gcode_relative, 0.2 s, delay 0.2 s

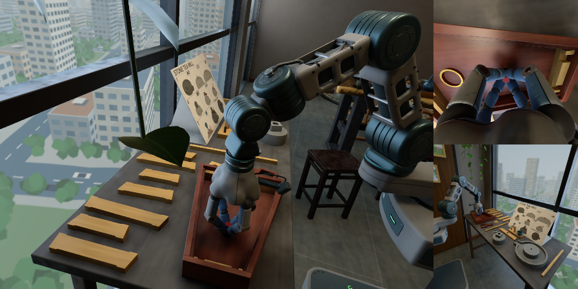R 556 280 40, 0 0 -100, 71 71 0, 8, tips 0 -12 157, 13 0 157, 0 15 157, -14 0 156. Base. Camera 478 739 482, 24 -85 -46, -94 -32 10

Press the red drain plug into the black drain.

G91 G1 X-0.1 Y-0.5 Z-5.1 A0.0 B0.0 C0.0 S0.0
M100 (thumb) 0.0 1.8 -2.0
M100 (index) -1.0 -2.0 -2.0
M100 (middle) 1.0 0.6 2.6
